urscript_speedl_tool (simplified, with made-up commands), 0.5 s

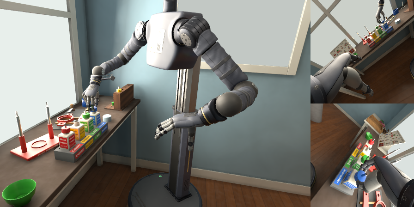R -347 426 1093, 0 100 -1, -22 -1 -98, 30, tips 15 23 124, 24 68 125, 7 69 125, -10 43 56, -22 42 51. L 81 347 602, -25 96 8, 92 26 -29, 96, tips 15 12 123, 21 -106 124, 4 -106 125, -13 -107 122, -28 -104 102. Base. Camera 1362, 1 33 94, 100 -4 0

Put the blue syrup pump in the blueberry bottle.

right: speedl(in_tool([-0.001, 0.000, 0.004, 0.01, 0.01, -0.81]), a=5)
right: rq_move(159)
right: set_thumb([-0.002, -0.053, 0.014])
right: set_index([0.004, 0.028, 0.006])
right: set_middle([0.000, 0.029, 0.008])
right: set_ring([0.000, 0.000, 0.000])
right: set_little([0.000, 0.000, 0.000])
left: speedl(in_tool([0.000, 0.000, 0.000, 0.00, 0.00, 0.00]), a=5)
left: rq_move(0)
left: set_thumb([0.000, 0.000, 0.000])
left: set_index([0.000, 0.000, 0.000])
left: set_middle([0.000, 0.000, 0.000])
left: set_ring([0.000, 0.000, 0.000])
left: set_little([0.000, 0.000, 0.000])
set_base([0.000, 0.000, 0.000])
